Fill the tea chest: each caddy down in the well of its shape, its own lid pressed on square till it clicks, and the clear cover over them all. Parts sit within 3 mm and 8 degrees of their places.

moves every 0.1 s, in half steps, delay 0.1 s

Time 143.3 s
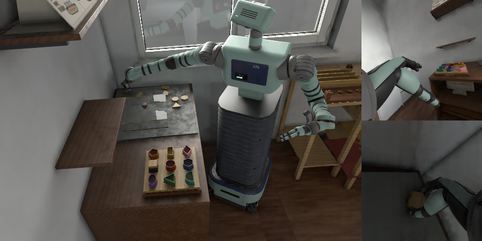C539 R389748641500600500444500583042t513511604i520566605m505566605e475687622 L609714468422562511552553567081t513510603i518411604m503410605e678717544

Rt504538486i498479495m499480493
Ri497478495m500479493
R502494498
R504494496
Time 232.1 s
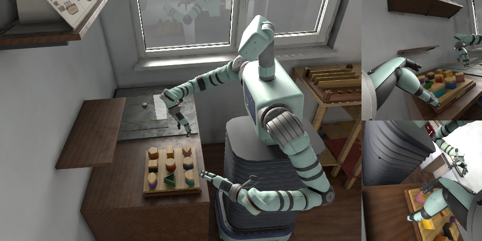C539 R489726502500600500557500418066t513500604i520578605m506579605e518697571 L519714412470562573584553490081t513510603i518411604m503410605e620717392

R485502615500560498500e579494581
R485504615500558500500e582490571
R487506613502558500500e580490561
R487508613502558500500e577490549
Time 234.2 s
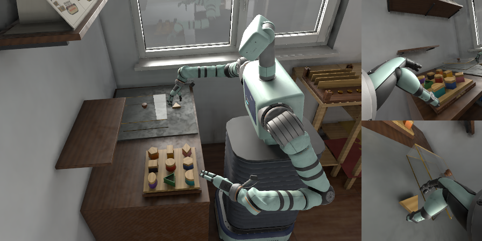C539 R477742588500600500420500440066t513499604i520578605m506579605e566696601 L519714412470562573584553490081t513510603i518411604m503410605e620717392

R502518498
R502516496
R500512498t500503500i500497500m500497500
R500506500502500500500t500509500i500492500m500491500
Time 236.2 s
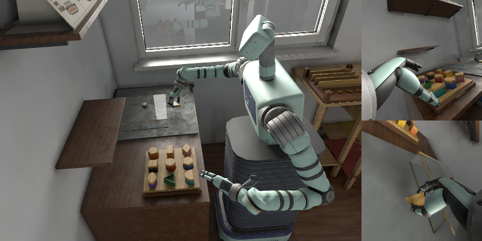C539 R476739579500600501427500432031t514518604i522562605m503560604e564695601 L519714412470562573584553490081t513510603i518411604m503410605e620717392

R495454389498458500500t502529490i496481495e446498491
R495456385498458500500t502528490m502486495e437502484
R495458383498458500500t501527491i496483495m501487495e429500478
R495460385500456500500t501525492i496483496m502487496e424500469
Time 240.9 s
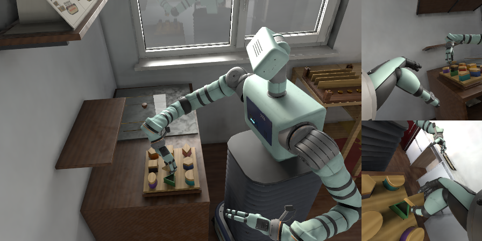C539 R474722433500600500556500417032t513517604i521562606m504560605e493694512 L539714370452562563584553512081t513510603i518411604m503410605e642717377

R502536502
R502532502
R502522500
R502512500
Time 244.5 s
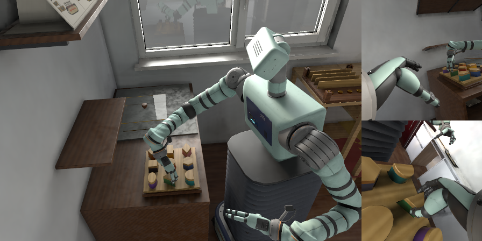C539 R474736433500600500555500416041t513511605i522565605m503564604e498701511 L539714370452562563584553512081t513510603i518411604m503410605e642717377

R487456545500514500500i498509500m502509501
R479458573500524500500t500503500i499499500m502498500e508488565
R472468598500532500500t500517499i499490500m501489499
R467476612500536498500t500503500i500496500m500497500
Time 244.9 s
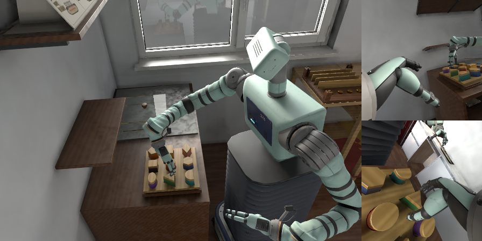C539 R471727442499600500546500411064t513502605i520578605m505579605e497697521 L539714370452561563584553512081t513510603i518411604m503410605e642717377

R465480618500538498500t500501500i500496500m500496500
R463482618500538500500
R465484616502536500500m500497500e539482575
R465484616502536498500e542482565
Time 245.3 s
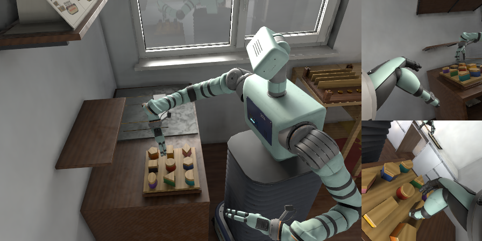C539 R462723468499600499518499402051t513508605i520572605m506572605e504693542 L539714371452562563584553512081t513510603i518411604m503410605e642717377

R465486616500538498500
R465488618500538500500
R465488618502538500500
R465488616502538500500
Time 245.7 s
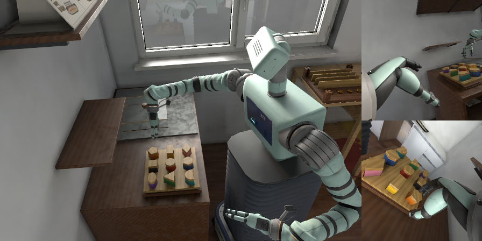C539 R454720494500600499489499401050t513508605i520571605m506571605e514688556 L539714371452562563584553512081t513510603i518411604m503410605e642717377

R465490616502538500500
R465492616502538500500e525486524
R465494618502538500500
R465496618502538500500
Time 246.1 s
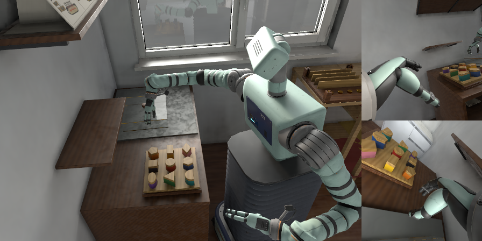C539 R445718520500600499461499408050t513508605i520571605m506571605e521683564 L539714371452562563584553512081t513510603i518411604m503410605e642717377

R465496616502538500500
R465496616502540500500
R465498616502540502500
R467502608502536502500
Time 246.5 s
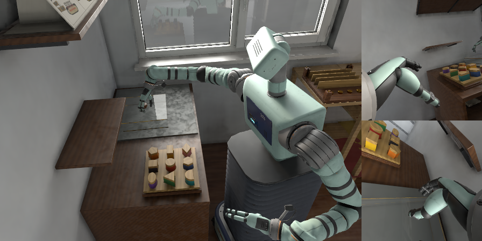C539 R437717546501600499436500423050t513508605i520571605m506571605e522680566 L539714371452562563584553512081t513510603i518411604m503410605e642717377

R470508592502530500500
R478516571504524500500
R490524539504514500500
R497524516502506500500
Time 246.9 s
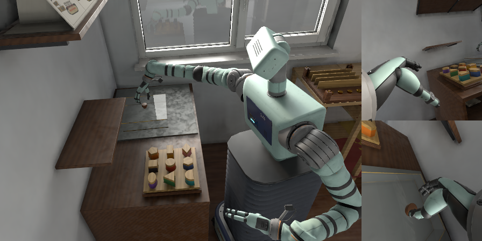C539 R430720567500600499420499440050t513508605i520571605m506571605e517678563 L539714371452562563584553512081t513510603i518411604m503410605e642717377

hold
R500500498
R502498498
hold
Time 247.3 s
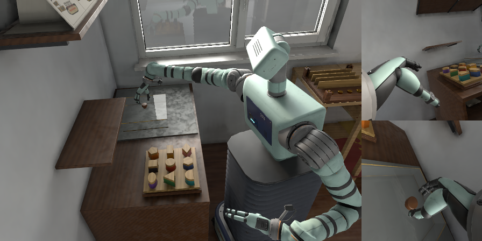C539 R429723569500600500418500443050t513508605i520571605m506571605e515679562 L539714371452562563584553512081t513510603i518411604m503410605e642717377

hold
hold
R502496496
R502494494
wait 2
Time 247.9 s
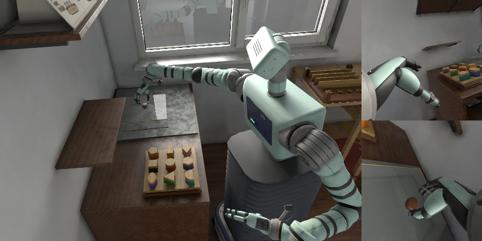C539 R429723569500600500418500443050t513508605i520571605m506571605e516679562 L539714371452562563584553512081t513510603i518411604m503410605e642717377

R502504500
R504512500502502500500
R504518498
R502520498
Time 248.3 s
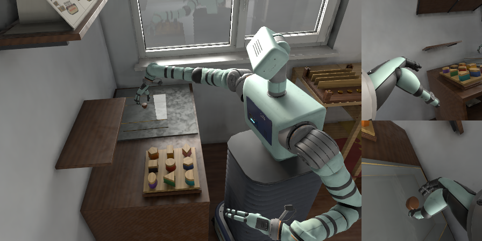C539 R429725569500600500418500443050t513508605i520571605m506571605e516680562 L539714371452562563584553512081t513510603i518411604m503410605e642717377

R502520500
R502516500t500502500i500497500m500497500
R502508498t500508500i500492500m500492500
R502502498t500511500i500488500m500488500
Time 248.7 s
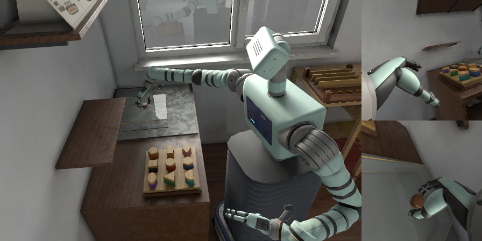C539 R429730569500600500418500443049t513508605i520570605m506570605e515682561 L539714371452562563584553512081t513510603i518411604m503410605e642717377

Rt500511500i500488500m500488500
Rt500511500i500488500m500489500
Rt500502500i500499500m500499500
Rt500508498i499496499m500497498
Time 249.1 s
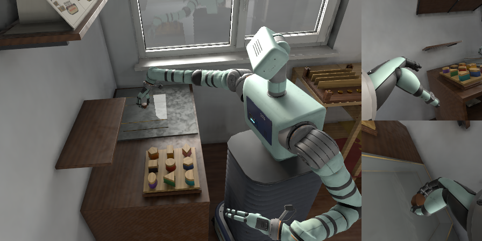C539 R429731569500600500418500443028t513517605i521558606m506558606e515682560 L539714371452562563584553512081t513510603i518411604m503410605e642717377

Rt501518494i498492497m499492496
Rt502524492i498488496m499488495
hold
Rt502524492i499486496m500487495
R502494498m500487496
R504480492500498500500
R507464484500494500500
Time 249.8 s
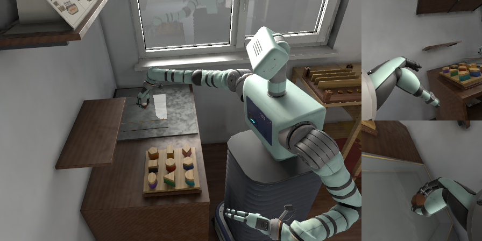C539 R429731569500600501418501443026t513519604i521558605m505558605e515682560 L539714371452562563584553512081t513510603i518411604m503410605e642717377

R514450463500488502500
R526442441500478500500
R533444422500470500500
R536448410498466500500
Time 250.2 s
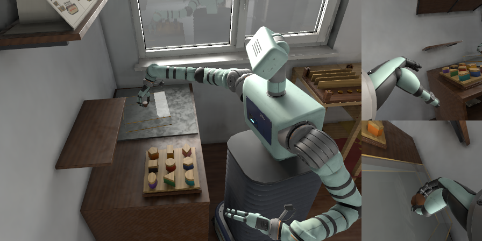C539 R433721559500600501426501433026t513519604i521558605m505558606e520680564 L539714371452562563584553512081t513510603i518411604m503410605e642717377

R536450404498464500500
R536452402498462500500
R538454400498460500500
R538456400498460498500
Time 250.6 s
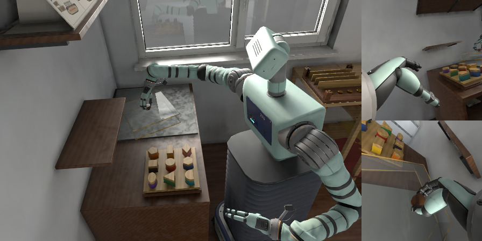C539 R441713539499600501447501415026t513519604i521558605m505558606e523678567 L539714371452562563584553512081t513510603i518411604m503410605e642717377

R538462400498462498500
R538472400498462500500
R538480398498462500500
R538484398498462500500
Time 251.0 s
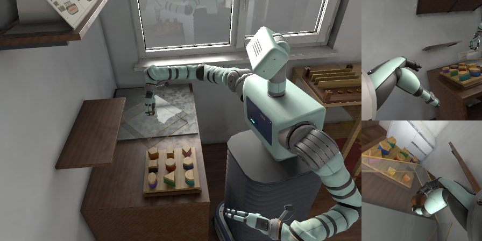C539 R449707517499600501473501404026t513519604i521558605m505558606e520677566 L539714371452562563584553512081t513510603i518411604m503410605e642717377

R538486398498460500500
R538488400498460500500
R538488400498462500500e457520457
R538490398498462500500
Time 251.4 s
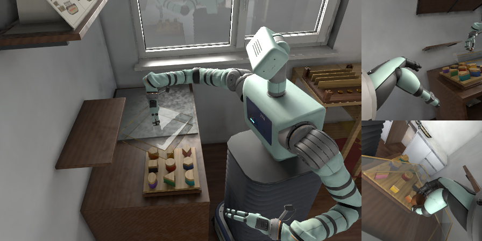C539 R457706495499600501503501400026t513519604i521557605m505558606e513678560 L539714371452562563584553512081t513510603i518411604m503410605e642717377

R538492400498462498500
R538492404498462500500
R535494412498466500500
R531494422498470500500
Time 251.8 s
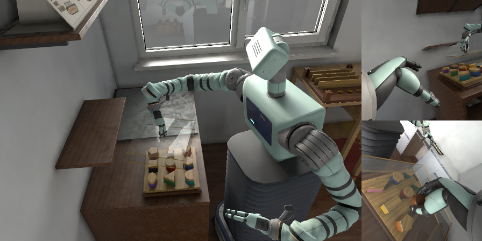C539 R465706474500600500531500405025t513520604i521557605m505558606e503682548 L539714371452562563584553512081t513510603i518411604m503410605e642717377

R526496433498474500500
R524498443500478500500
R519502455500484500500e485516457
R516508465498488500500e492520463
